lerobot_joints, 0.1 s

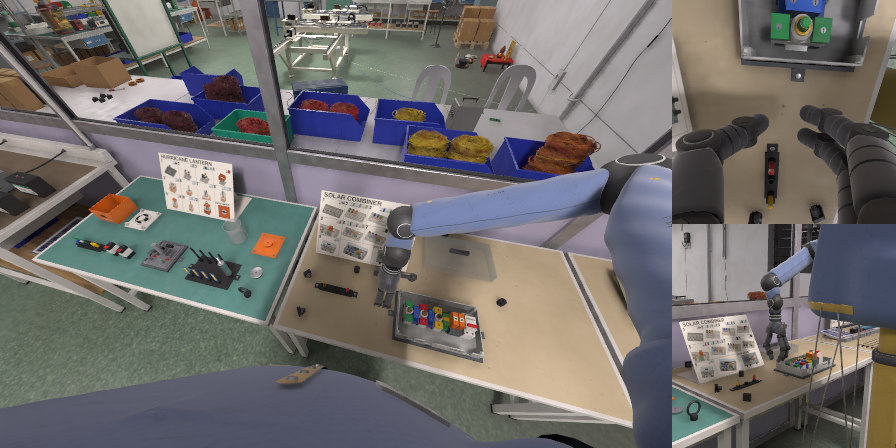R joints 84 26 -117 122 -67 -18 3, 499 -69 102, -5 0 -100, -100 0 5, 35, tips 0 -29 177, 15 28 178, -15 28 178. Torso joints 844. Base. Camera 132 14 905, 62 16 -77, 24 -97 0
{"j1.pos": 83.6, "j2.pos": 26.3, "j3.pos": -117.0, "j4.pos": 122.1, "j5.pos": -67.2, "j6.pos": -17.7, "j7.pos": 3.2, "grip.pos": 23, "thumb_x.pos": 0.0, "thumb_y.pos": -29.4, "thumb_z.pos": 176.5, "index_x.pos": 15.2, "index_y.pos": 27.8, "index_z.pos": 178.0, "middle_x.pos": -15.2, "middle_y.pos": 27.9, "middle_z.pos": 178.3, "t1.pos": 844.1, "forward.pos": 0.0, "left.pos": 0.0, "turn_left.pos": 0.0}

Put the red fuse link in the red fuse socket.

{"j1.pos": 83.0, "j2.pos": 19.8, "j3.pos": -115.8, "j4.pos": 118.9, "j5.pos": -68.0, "j6.pos": -17.6, "j7.pos": 6.9, "grip.pos": 23, "thumb_x.pos": 0.0, "thumb_y.pos": -29.6, "thumb_z.pos": 176.5, "index_x.pos": 15.2, "index_y.pos": 28.5, "index_z.pos": 177.9, "middle_x.pos": -15.2, "middle_y.pos": 28.1, "middle_z.pos": 178.2, "t1.pos": 844.6, "forward.pos": -0.1, "left.pos": 0.0, "turn_left.pos": 0.0}
